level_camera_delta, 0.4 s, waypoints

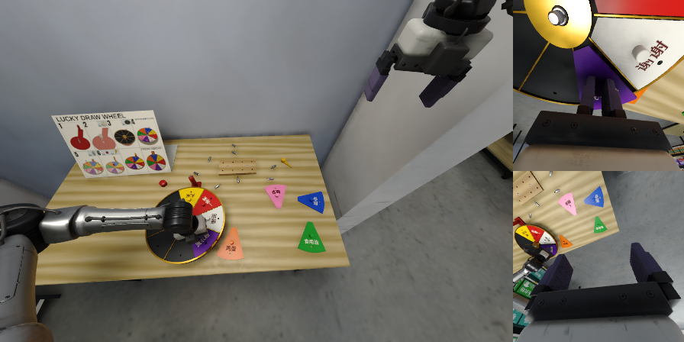R 275 190 307, 0 100 0, 98 0 -18, 94. L -217 658 157, 4 100 -4, 95 -3 30, 15. Base. Head 11 56. Camera 736, 0 83 56, 100 0 0

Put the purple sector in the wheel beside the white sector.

L497509503502500502495 B500500500
